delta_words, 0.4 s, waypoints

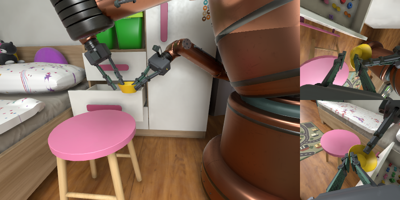R -64 178 663, -71 54 -46, -69 -38 62, 5. L -161 175 692, 46 89 -1, 89 -46 -2, 32. Camera 680, -1 35 93, 100 2 0

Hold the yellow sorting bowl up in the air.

R right 0 tipaway 0 close 5 L left 25 up 48 away 4 tipleft 1
